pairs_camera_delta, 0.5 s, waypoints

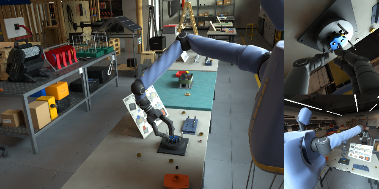R 160 242 1596, 62 78 -1, 74 -58 35, 13, tips 0 -18 177, 15 17 178, -15 17 178. Base. Camera 871, -5 -94 -33

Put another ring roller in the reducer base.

position x=+45 y=-66 z=+38 rotation rx=+3.0 ry=+11.9 rz=+7.0 grip=+1 thumb thumb_x=+0 thumb_y=+0 thumb_z=+0 index index_x=+0 index_y=+0 index_z=+0 middle middle_x=+0 middle_y=+0 middle_z=+0 | base forward=+0 left=+0 turn_left=+0.0
